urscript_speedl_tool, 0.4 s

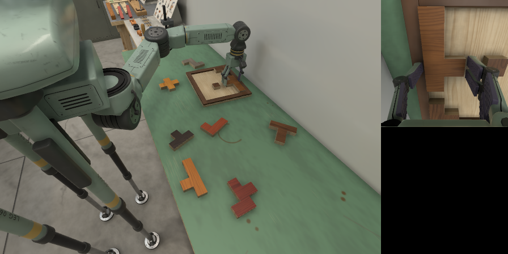R 210 559 826, 0 100 0, -95 0 -30, 78. Base. Camera 598, -2 75 66, 100 2 0

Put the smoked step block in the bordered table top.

speedl(in_tool([-0.010, 0.006, -0.074, 0.03, -0.01, -0.10]), a=5)
rq_move(4)
set_base([0.000, 0.000, 0.000])
